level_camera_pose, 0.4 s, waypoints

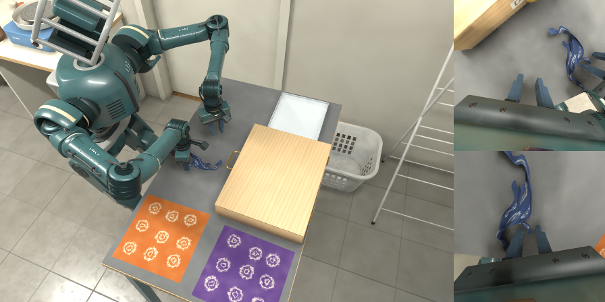R -205 1072 765, 0 100 0, 2 0 -100, 25. L -87 1011 876, 2 100 -4, -93 0 -37, 26. Base. Camera 1091, -4 79 61, 100 5 0
R449768441500600500502500400025 L478753469502600496407500463026 B500500500

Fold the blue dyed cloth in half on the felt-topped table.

R449770441500600500502500400024
